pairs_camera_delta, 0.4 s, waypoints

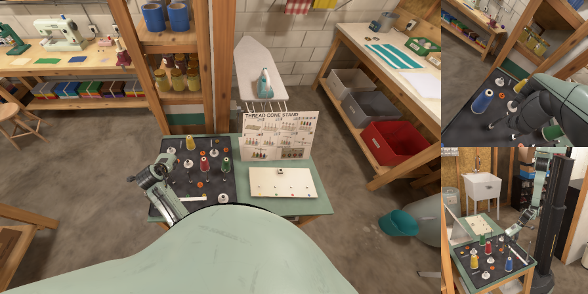R -257 117 859, 0 52 86, 5 -86 51, 10, tips 19 36 148, 21 78 150, 8 52 89, -14 48 80. Base. Head 12 54. Camera 1747, 0 -58 -81

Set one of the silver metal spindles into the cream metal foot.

position x=-2 y=+18 z=+28 grip=-9 thumb thumb_x=+0 thumb_y=+4 thumb_z=+0 index index_x=+0 index_y=-9 index_z=+0 middle middle_x=+0 middle_y=+1 middle_z=+0 ring ring_x=+0 ring_y=+0 ring_z=+0 | base forward=+0 left=+0 turn_left=+0.0
